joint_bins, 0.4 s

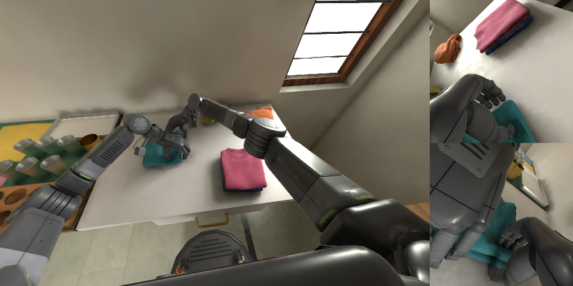R joints 75 -3 -78 35 104 -56 -57, 587 101 848, 1 8 -100, 14 99 8, 42, tips 15 19 125, 21 76 125, 4 75 125, -12 75 122, -27 78 109. L joints 52 32 -51 91 81 -79 -47, 464 100 849, 0 4 -100, 0 100 4, 42, tips 15 -18 124, 21 -75 125, 4 -76 125, -12 -76 122, -28 -77 109. Torso joints 291. Base. Head -8 48. Camera 90 -10 1377, 63 -9 -77, -14 -99 1

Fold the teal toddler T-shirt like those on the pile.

126 128 131 127 130 130 124 84 128 133 127 128 125 128 128 125 128 128 123 128 128 124 128 136 126 121 129 118 119 138 87 128 124 128 128 132 128 128 132 128 128 132 128 128 133 128 128 128 128 128 128 128
